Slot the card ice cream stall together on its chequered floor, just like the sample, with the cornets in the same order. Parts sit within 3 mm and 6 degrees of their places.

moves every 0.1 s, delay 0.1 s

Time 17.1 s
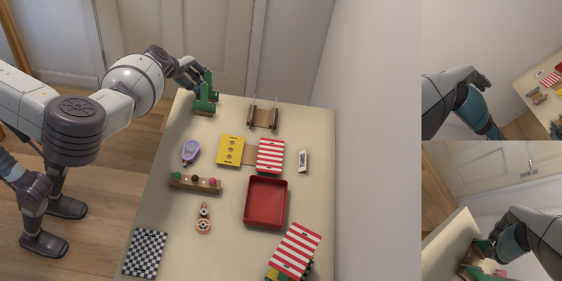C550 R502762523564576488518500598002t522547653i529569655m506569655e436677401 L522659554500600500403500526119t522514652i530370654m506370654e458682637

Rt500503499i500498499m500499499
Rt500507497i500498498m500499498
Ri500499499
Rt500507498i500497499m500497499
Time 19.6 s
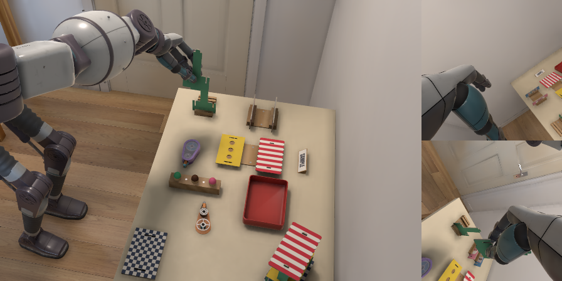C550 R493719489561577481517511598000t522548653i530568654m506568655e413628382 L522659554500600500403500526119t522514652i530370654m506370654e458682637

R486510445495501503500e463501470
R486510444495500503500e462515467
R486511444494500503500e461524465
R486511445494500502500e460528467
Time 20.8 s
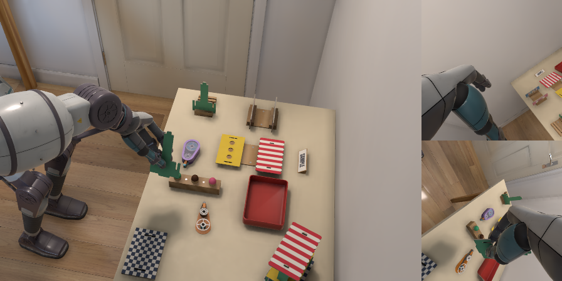C550 R474731422554577465515532594000t522548653i530568654m506568655e362647349 L522659554500600500403500526119t522514652i530370654m506370654e458682637

R486510446494500503500e464513492
R486510446494501502500e465512494
R485512447495501502500e467519495
R486514447495500502500
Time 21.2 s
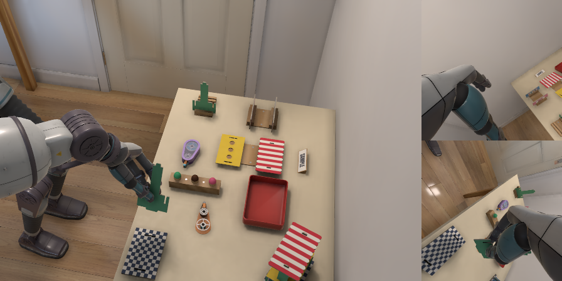C550 R468735400551576460513539591000t522548653i530568654m506568655e347653346 L522659554500600500403500526119t522514652i530370654m506370654e458681637

R488521451495500502500
R489531458495500502500
R492540471
R495544482498501501500
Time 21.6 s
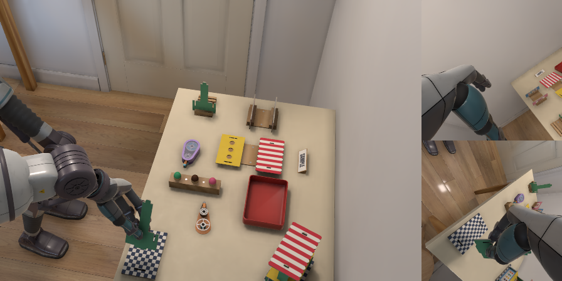C550 R462745381550574455512545588000t522548653i530568654m506568655e336661345 L522659554500600500403500526119t522514652i530370654m506370654e458681637

R498537492
R500525498
R500512500t501506499
hold
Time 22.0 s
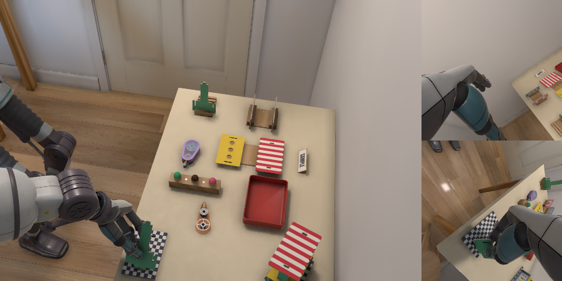C550 R462759377549574454512546588000t522548653i530568654m506568655e337664345 L523659554500600500403500526119t522514652i530370654m506370654e458681637

hold
R500500501
R500501500500499500500
R499506500501497501500
R497510500502495502500
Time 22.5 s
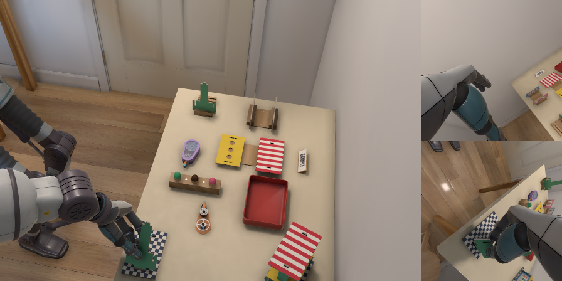C550 R461759377549574454512546588000t522548653i530568655m506568655e337664345 L522659554500600500403500526119t522514652i530370654m506370654e458681637

R497509500501496502500
R499505500
R501502501
R501501501501500500500
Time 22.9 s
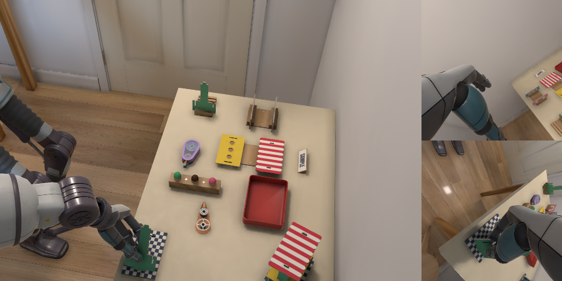C550 R461762377550576458506545589000t522548653i530568655m506568655e338665345 L522659554500600500403500526119t522514652i530370654m506370654e458681637

R501500499503500500500
R501499497506500499500
R500499496510501498500
R499499495512501497500
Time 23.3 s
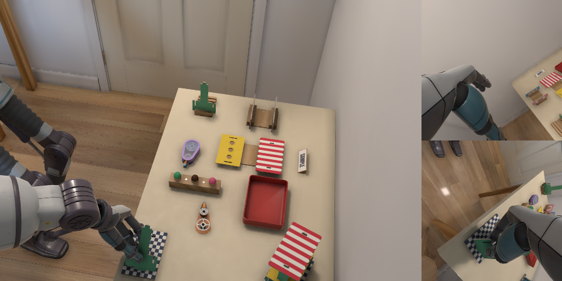C550 R461762377550577461506542591000t522548653i530568655m506568655e337665345 L522659554500600500403500526119t522514652i530370654m506370654e458681637

R498500493513501496500
R498500493513501494500
R497501493513501493500
R496502493513501493500
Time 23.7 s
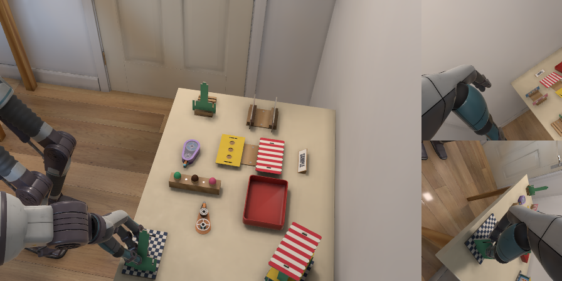C550 R461762376554580474510525596000t522548653i530568655m506568655e331667345 L522659554500600500403500526119t522514652i530370654m506370654e458681637

R496503493513501493500
R496503493512500493500
R497503495509500495500
R498503497506500497500
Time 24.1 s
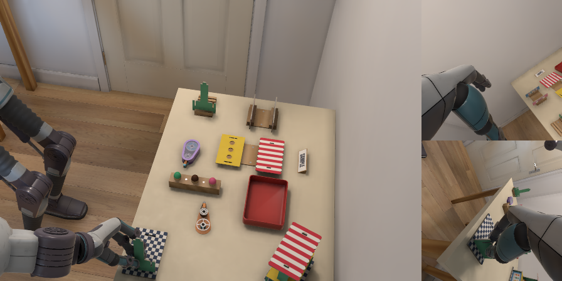C550 R459763374561578487513506599000t522548654i530568655m506568655e325670345 L522659554500600500403500526119t522514652i530370654m506370654e458681637

R499502498
hold
hold
hold
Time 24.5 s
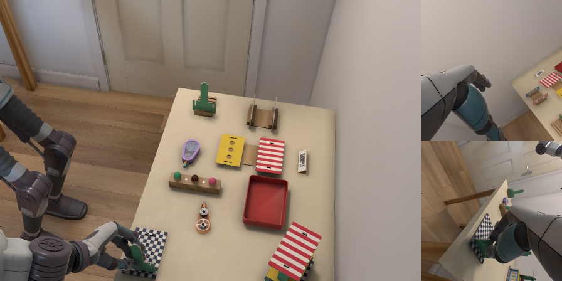C550 R459763373563577491513500599000t522548653i530568655m506568655e324671345 L522659554500600500403500526119t522514652i530370654m506370654e458681637

hold
Rt501505498i500497499m500498499
R500503501t500502500i500499500m500499500
Rt500499500i500501500m500501500
hold
R500501500t500499500i500501500m500501500
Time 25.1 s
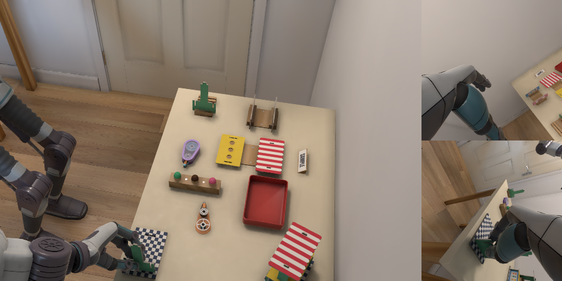C550 R459763373563577491513501599001t521547654i530569655m506568655e324671345 L522659554500600500403500526119t522514652i530370654m506370654e458681637

Ri500501500m500502500
Rt500497500i500503500m500503500
Rt500493500i500506500m500507500
Rt500491500i500509500m500509500
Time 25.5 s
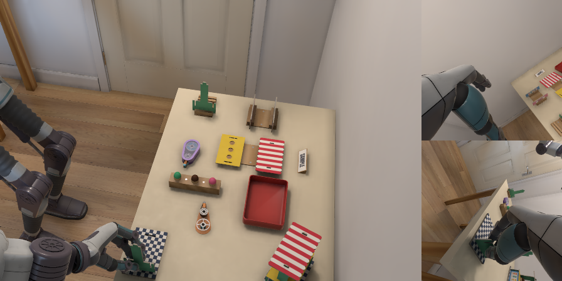C550 R459763373563577492513501599006t521545654i530571655m506571655e324671345 L522659554500600500403500526119t522514652i530370654m506370654e458681637

hold
hold
Ri500501500
hold
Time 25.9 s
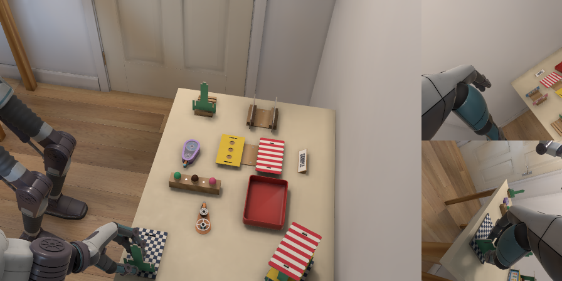C550 R459764373563577492513501599021t521537654i530579655m506579655e324671345 L522659554500600500403500526119t522514652i530370654m506370654e458681637

hold
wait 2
R494493501500500499500
R486484502
R478472506
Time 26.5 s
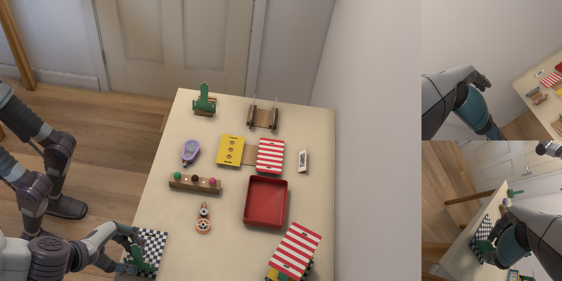C550 R457762373564577492513500599022t521537654i530579655m506579655e323671345 L523659554500600500403500526119t522514652i530370654m506370654e458681637

R475466513
R482469527
R493478541
R505488550
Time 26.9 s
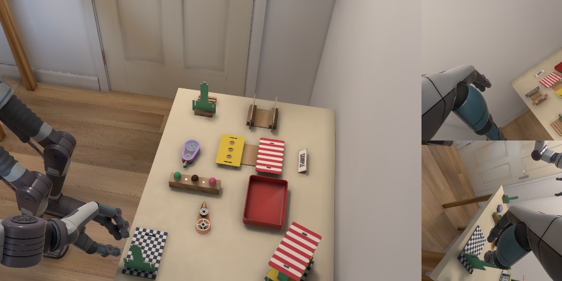C550 R449749381564576491513501599022t521537654i530579655m506579655e310670347 L522659554500600500403500526119t522514652i530370654m506370654e458681637

R512494553
R515497553501501500500
R514498553
R514497553e535497495
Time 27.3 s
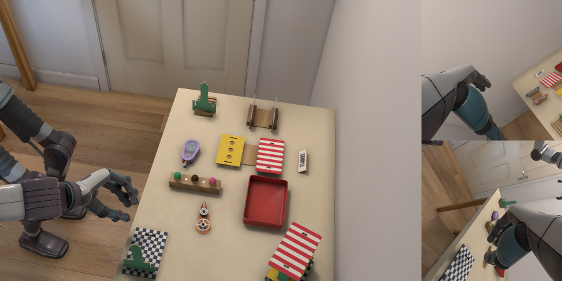C550 R454747402563577490514501599022t521537654i530579655m506579655e317669346 L523659554500600500403500526119t522514652i530370654m506370654e458681637

R514497553500500500500e540493496
R515496553
R514497553
R514497553500501500500
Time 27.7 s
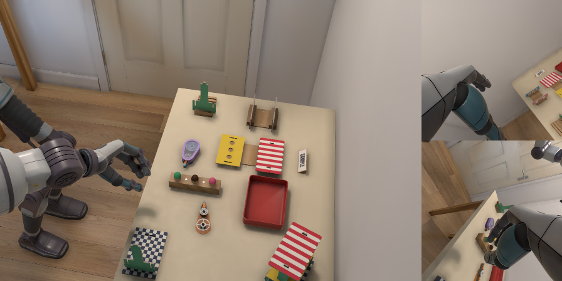C550 R459746421563577490515501599022t521537654i530579655m506579655e333668345 L522659554500600500403500526119t522514652i530370654m506370654e458681637

R514497553
R514498553
R514497553e552510509
R514497553e553512512
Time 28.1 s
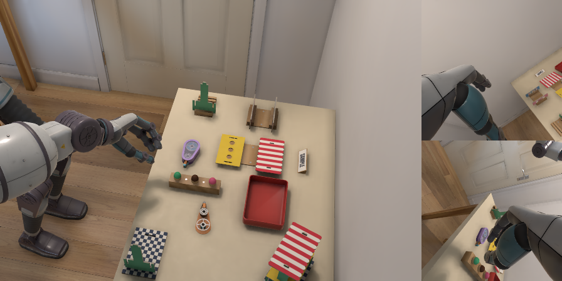C550 R466745445563577489516501599022t521537654i530579655m506579655e353669346 L522659554500600500403500526119t522514652i530370654m506370654e459681637

R514497553500501499500e554514515
R513498553
R513498553
R512497553
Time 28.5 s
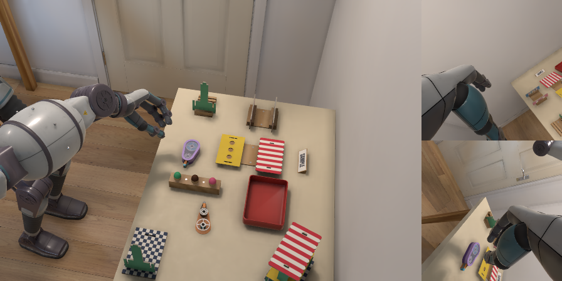C550 R472744467563576488517501599022t521537654i530579655m506579655e376674352 L522659554500600500403500526119t522514652i530370654m506370654e459681637

R512497553e553516529
R512497554500501500500e553515531
R512498554e552515535
R513498553e549514537
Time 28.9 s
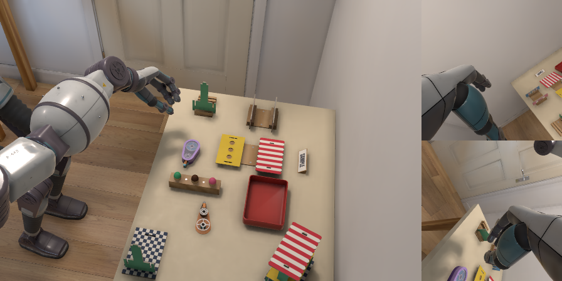C550 R478742489563577487518502598022t521537654i530579655m506579655e398681364 L522659554500600500403500526119t522514652i530370654m506370654e458681637

R514501551501500499500e545513539
R519509542
R523518530500500499500
R521520514
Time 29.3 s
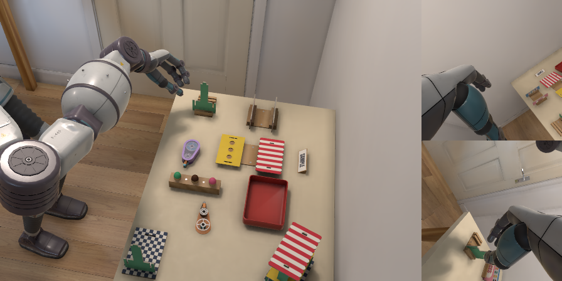C550 R485744508563576487518501598022t521537654i530579655m506579655e417687379 L522659554500600500403500526119t522514652i530370654m506370654e459682637

R515516503
R507509498
hold
hold
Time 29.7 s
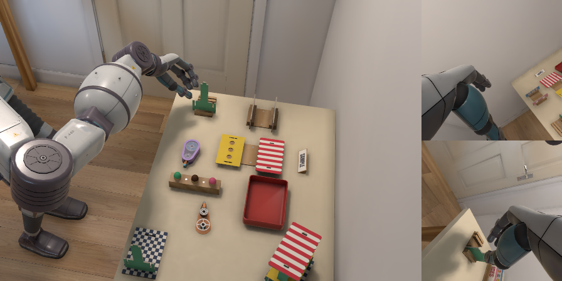C550 R490750510564576487518501598022t521537654i530579655m506579655e420691384 L522659554500600500403500526119t522514652i530370654m506370654e459682637

R500500500
R501501500
R506507499
R511513499501501500500t500503500i500498500m500498500
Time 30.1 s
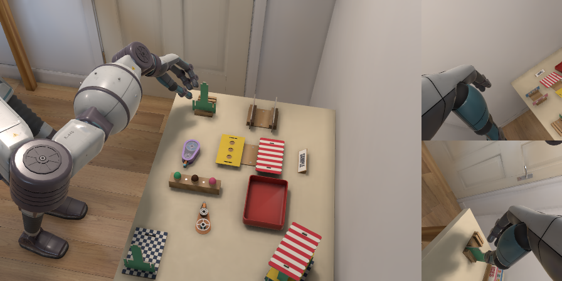C550 R490750510564576487518501598022t521537654i530579655m506579655e420691384 L522659554500600500403500526119t522514652i530370654m506370654e459682637

R516521498t500503500i500499500m500499500
R520524497501500500500t501507498i500497499m500498499e501509505
R518521497t500501500i500498500m500498500
R513515497
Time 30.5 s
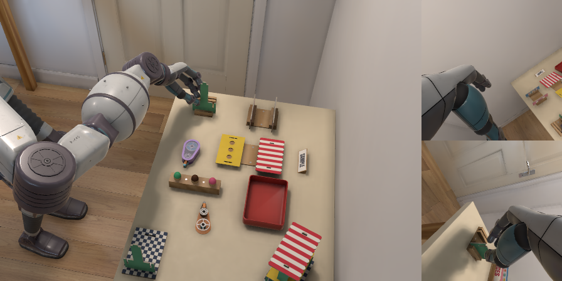C550 R497759509564576488519500598015t522542653i530577654m506577654e420695386 L522659554500600500403500526119t522514652i530370654m506370654e459682637

R505509499
hold
hold
Rt500503500i500498500m500498500
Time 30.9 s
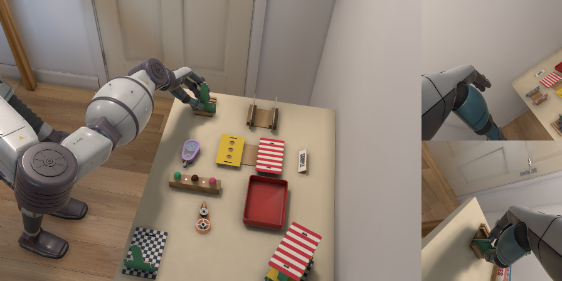C550 R499762509564576488519500598016t521540654i530576655m506576655e421697386 L522659554500600500403500526119t522514652i530370654m506370654e458681637

Rt500506500i500495500m500495500
Rt500506500i500495500m500494500
Rt500506500i500494500m500494500
Rt500506500i500494500m500494500
